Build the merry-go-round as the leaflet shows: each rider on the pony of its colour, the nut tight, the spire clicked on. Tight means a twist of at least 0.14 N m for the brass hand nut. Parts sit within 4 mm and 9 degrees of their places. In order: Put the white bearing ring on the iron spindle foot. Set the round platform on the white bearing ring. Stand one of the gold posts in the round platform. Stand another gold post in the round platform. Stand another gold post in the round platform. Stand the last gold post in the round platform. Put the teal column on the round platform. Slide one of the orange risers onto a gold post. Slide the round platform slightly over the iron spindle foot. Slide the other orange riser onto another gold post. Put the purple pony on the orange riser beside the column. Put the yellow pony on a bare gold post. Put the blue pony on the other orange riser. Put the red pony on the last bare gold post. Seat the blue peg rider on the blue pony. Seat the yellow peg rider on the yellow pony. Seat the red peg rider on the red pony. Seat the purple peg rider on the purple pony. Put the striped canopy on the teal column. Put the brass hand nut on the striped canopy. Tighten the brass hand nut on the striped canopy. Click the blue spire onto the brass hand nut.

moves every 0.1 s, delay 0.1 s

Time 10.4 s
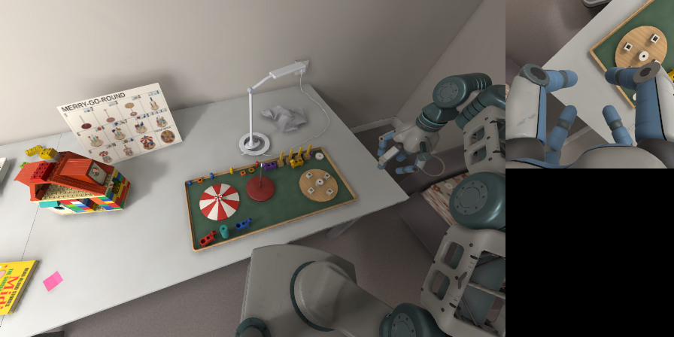C555 R614632352500600499466501594053t500465658i537500658m500537658r463500658e600576287 E508555

R476517545501519500500t500503499i498500499m500498499r502500499
R475517545500519499500t500501500i498500500m500498500r502500500
R475516546501518499500t500501500
R475517546501518499500i498500500m500498500r502500500
R476517545501519500500
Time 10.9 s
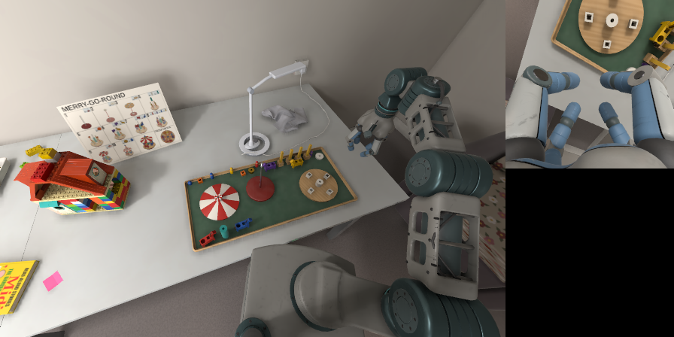C555 R601642377500600499501501600044t500469658i532500658m500532658r468500658e594586308 E508555

R476518545501519500500
R477522544501518499500
R478529541501516499500e482514538
R483540532501513500500e488512528
R489550522501509500500e492518520
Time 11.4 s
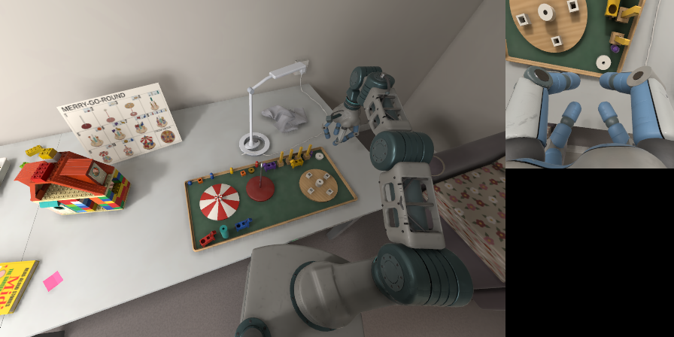C555 R588656399500600499533501594043t500469658i531500658m500531658r469500658e586593329 E508555

R495556512501505500500e496526512
R499556505e499526507
R501548501e501524502
R501535500
R501519499
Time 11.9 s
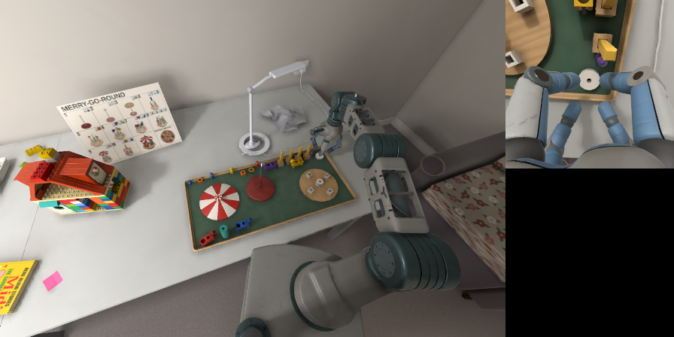C555 R585684404500600499540501592043t500469658i531500658m500531658r469500658e585606334 E508555

R501508499
hold
hold
hold
R501505499500509499500
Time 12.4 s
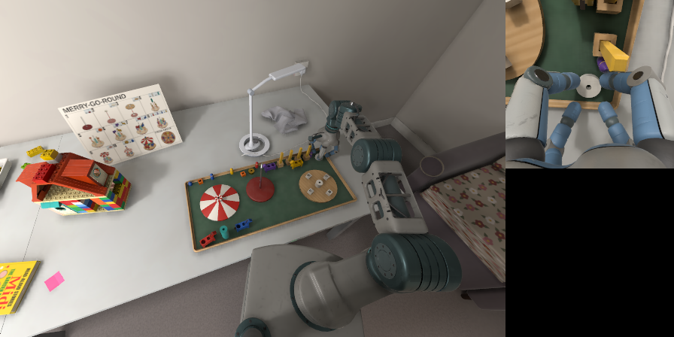C555 R585688404500600500539500592043t500469658i531500658m500531658r469500658e585607334 E508555

R502511499500516499500
R501514500500513500500
R501513500500506500500
R500508500
hold
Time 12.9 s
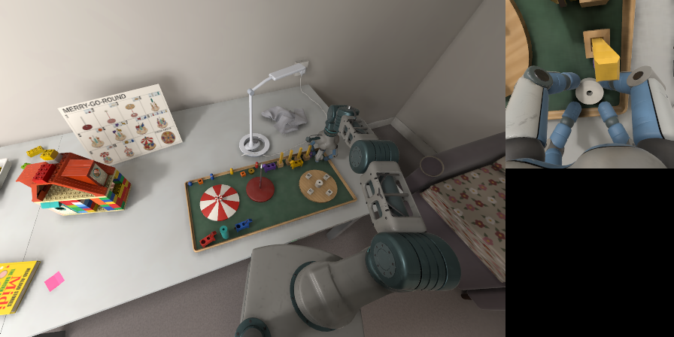C555 R586693404500600500555500584043t500469658i531500657m500531658r469500658e585609335 E508555

hold
Rt500505500i495500500m500495500r505500500
hold
Rt500505500m500495500r505500500
Rt500506500i498500500m500499500r502500500
Rt500503499i497500499m500497499r503500499
hold
R501495500t500502498
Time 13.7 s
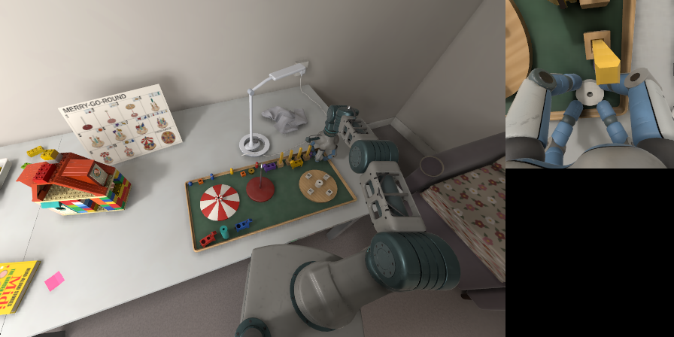C555 R586693404500600499555500584037t500472658i528500658m500528658r472500658e585609335 E508555

R501481500
R500464500e500483496
R500450500e500478496
R497444498i498500499m500498499r502500499e499476494
R491443495
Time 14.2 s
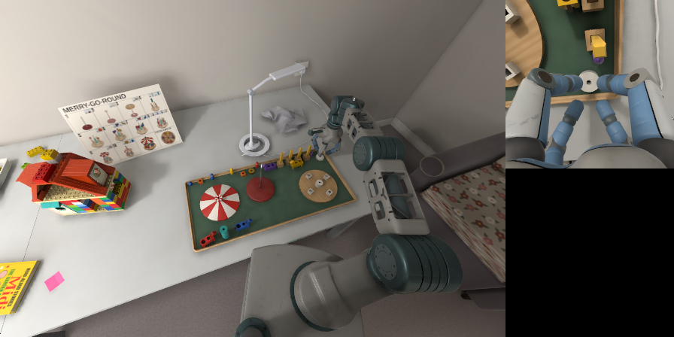C555 R586676404500600500555500584032t500474657i526500657m500526657r474500657e585600332 E508555

R488456493500499500500t500503501i496500501m500496501r504500501
R492481495i497500501m500497501r503500501
R498496499t500504501i496500501m500496501r504500501
R500500501499500500500t500505500i495500500m500495500r505500500
R500500500t500506500i494500500m500494500r506500500
